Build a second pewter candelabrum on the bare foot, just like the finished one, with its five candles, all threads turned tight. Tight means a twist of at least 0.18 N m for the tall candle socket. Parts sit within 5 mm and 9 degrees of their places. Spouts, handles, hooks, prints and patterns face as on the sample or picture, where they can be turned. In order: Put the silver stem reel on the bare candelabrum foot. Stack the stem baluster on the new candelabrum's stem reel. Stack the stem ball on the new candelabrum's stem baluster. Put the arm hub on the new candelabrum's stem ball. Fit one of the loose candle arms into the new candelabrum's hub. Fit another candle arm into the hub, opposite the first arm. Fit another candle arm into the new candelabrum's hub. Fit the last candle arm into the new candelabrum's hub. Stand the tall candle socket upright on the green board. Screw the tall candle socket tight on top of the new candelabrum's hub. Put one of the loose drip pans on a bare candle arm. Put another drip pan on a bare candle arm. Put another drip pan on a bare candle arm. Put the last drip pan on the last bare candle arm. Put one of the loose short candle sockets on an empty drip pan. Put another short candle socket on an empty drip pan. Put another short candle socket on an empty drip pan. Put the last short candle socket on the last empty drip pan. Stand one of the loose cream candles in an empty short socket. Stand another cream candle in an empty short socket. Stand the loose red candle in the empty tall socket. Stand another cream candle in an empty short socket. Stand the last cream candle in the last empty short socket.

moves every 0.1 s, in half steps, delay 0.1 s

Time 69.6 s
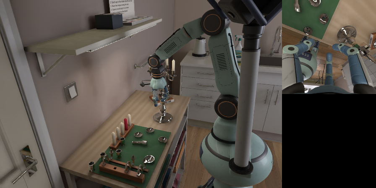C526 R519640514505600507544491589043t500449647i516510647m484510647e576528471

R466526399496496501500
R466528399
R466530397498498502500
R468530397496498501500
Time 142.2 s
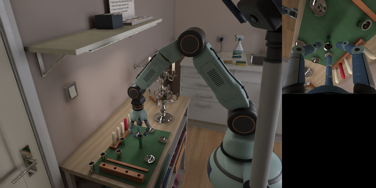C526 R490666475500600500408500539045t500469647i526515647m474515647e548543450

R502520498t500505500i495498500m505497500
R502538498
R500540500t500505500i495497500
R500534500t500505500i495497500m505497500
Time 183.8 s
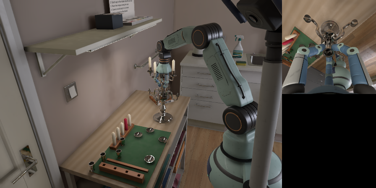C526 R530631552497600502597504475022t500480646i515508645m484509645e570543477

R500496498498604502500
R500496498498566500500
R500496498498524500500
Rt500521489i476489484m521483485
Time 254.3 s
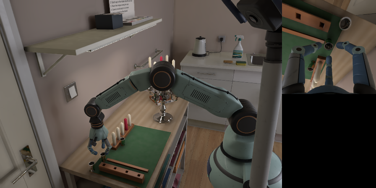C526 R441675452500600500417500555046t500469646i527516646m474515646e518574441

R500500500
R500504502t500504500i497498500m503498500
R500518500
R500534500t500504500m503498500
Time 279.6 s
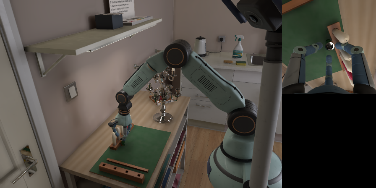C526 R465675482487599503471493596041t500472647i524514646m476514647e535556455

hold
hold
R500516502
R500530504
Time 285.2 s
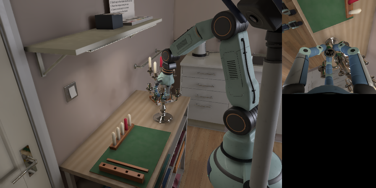C526 R527631518483598513468482593023t500483646i517510646m482511646e581528448

R547472592498498498500
R545476596496500498500
R542482598496500500500
R538488601494498499500
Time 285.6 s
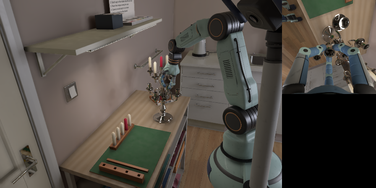C526 R537625538484598510466485593023t500483646i517510646m482511646e580531458

R532492603494498497500
R526502602494498497500
R520510599494498499500
R510518586494498499500
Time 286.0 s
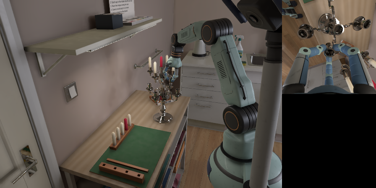C526 R545623560485599504465491593023t500483646i517510646m482511646e579540477

R503524571496498500500
R498526548496498500500
R496522530
R496512514
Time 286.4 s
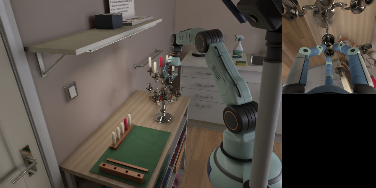C526 R546628575486599499463495593023t500483646i517510646m482511646e577553492

hold
hold
R500498500
hold
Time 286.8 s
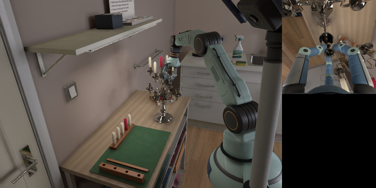C526 R545629577486599499463495593023t500483646i517510646m482511646e577555494

R499500496t500512494i486491492m517489490
R497500492500500498500
R495500489500500496500
R495500489
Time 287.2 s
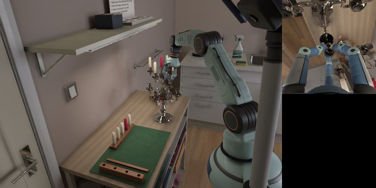C526 R545629576487599500463495593022t500483646i517510646m483510646e577555494

R495502489500500496500
R495502489
R495504491
R499508496500500498500
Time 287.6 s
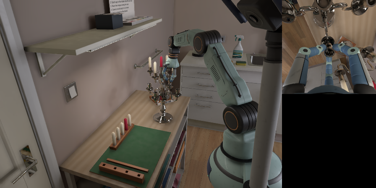C526 R544630574489599500463496593022t500482646i517510646m483510646e576553492

R500510498
R500512498
R500510498
R500510500
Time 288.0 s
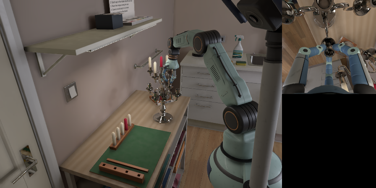C526 R544632573490599500463496593022t500482646i517510646m483510646e575553492

R500510500
R500512500
R500510500
R500510500
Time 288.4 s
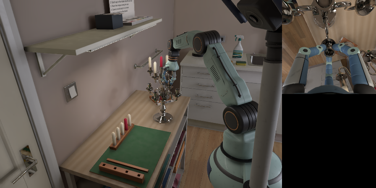C526 R544635573490599500463496593022t500482646i517510646m483510646e575554492

R500506500
R500498500
hold
R500500500
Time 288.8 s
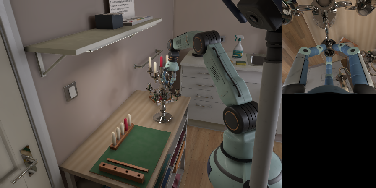C526 R544635573490599500463496593022t500482646i517510646m483510646e575554492

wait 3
Rt500510496i489494495m512492494
R500498500t500503499i496498499m504497498
Rt500499500i501500500m499500500
R500498500t500497500i503501500m497502500
Rt500495500i504502500m496502500
Rt500490500i508505500m493504500
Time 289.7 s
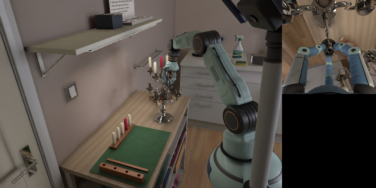C526 R544635573490599500463496593028t500480647i519510646m480512646e575554492

Rt500492500i505504500m496503500
Ri503502500
R500498500t500500499m500500501
R500484500m500499500
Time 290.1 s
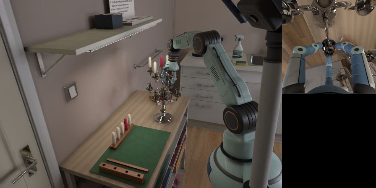C526 R544635573490599500463496593041t500471647i525514646m476515646e575554492

R500466500t500501500
R496452500500500502500
R489448495498500504500
R469452486497500506500
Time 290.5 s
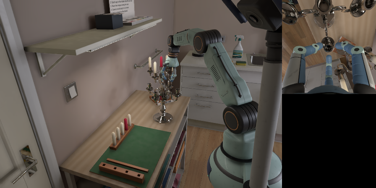C526 R543627573489599500463496593040t500472646i525514646m476514646e575552491

R447462475499498506500
R426478463499498506500
R415494451499498506500
R412508445499498506500
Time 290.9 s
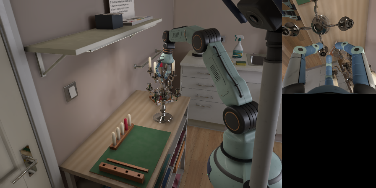C526 R531620566485599499463496593040t500472647i525514646m476514646e573550487

R415516441499498506500
R419526442501498504500
R423534440504498502500
R425542438504498500500
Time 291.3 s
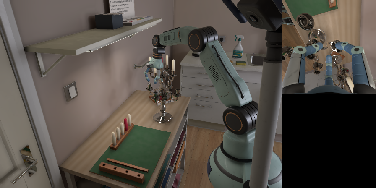C526 R512624554482598499461493592040t500472647i525514646m476514646e567548481

R427544439504498500500
R431550439506498499500
R435556440506498497500
R437560440508498497500
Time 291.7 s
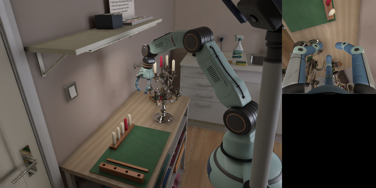C526 R497635540483598503460490591040t500472647i525514646m476514646e560547474

R439564442509496495500
R440564448509498493500
R441566456509498493500
R446558467509498493500
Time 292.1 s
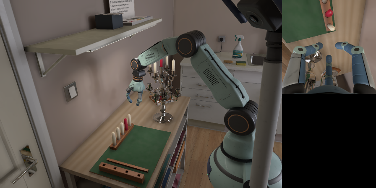C526 R484649529487599509458486590040t500472647i525514646m476514646e551550470

R453548476509498493500
R464536485507498495500
R472524495504498497500
R486512500502500498500
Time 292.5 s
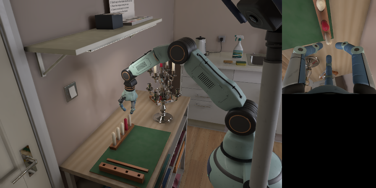C526 R474658524492599514456483588040t500472647i525514646m476514646e542556469

R494504499
hold
hold
R502516502t500503500i497498500m503499500
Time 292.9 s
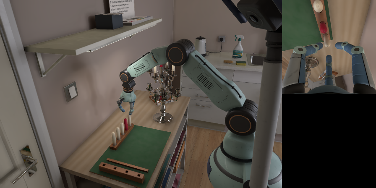C526 R473659524492599515456483588040t500472647i525514646m476514646e540558469

R501534504t500503499i497498499m504498499
R500550504t500502500i497499500m502499500
R500556500t500503499i497499499m503498499
R500554500t500500501i499500501m500500501
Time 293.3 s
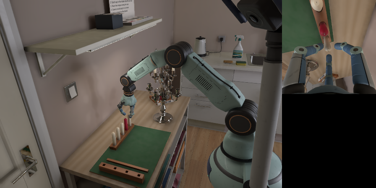C526 R473667525492599515456483588034t500475646i522513646m479512646e539561471

R500544500t500502499i498499499m503498499
R500534500t500499501i502501501m499501501
R500524500i501500500
R500512500i501500501
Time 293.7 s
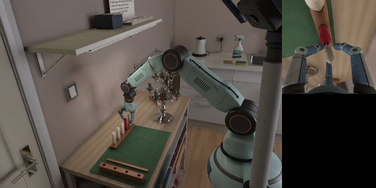C526 R473676525492599515456483588032t500476646i521512646m480512646e536565472

hold
hold
Rt500506500i496498501m505497500
Ri496498500
Rt500506500i495497500
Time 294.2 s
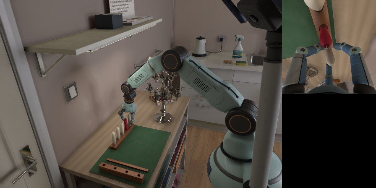C526 R473677525492599515456483588030t500478647i520512647m480511647e536566473

Rt500506500i495497500m505497500
Rt500506500i495497500m505497500
Rt500506500i495497500m505497500
Rt500501499i495497499m501499499
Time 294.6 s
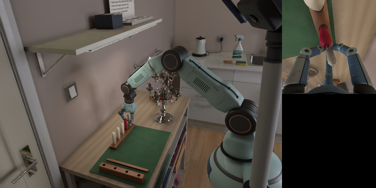C526 R473677525492599515456483588018t500484647i515509647m485509648e536566473

Rt500504498i496498498m505497497
Rt500507496i492496496m509494495
R500500500i494496496m509495496
Rt500506498i495497497m507496497
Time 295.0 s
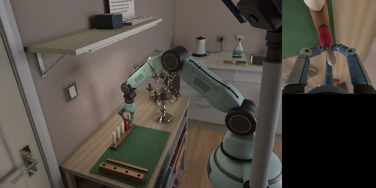C526 R473677525492599515456483588016t500485647i514508647m486508647e536566473

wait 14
Rm506495497
hold
hold
R500494500
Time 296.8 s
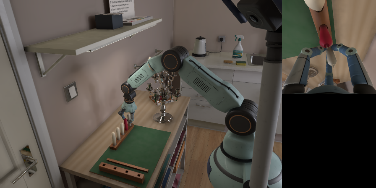C526 R473677525492599515456483588016t500485647i514508647m486508647e536566473

R500488500
R500480500
R500474500
R500466500
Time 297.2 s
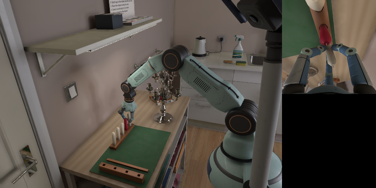C526 R473675525492599515456483588016t500485647i514508647m486508647e536565472

R502462502
R507458507502498502500
R513456512
R522444521503498504500
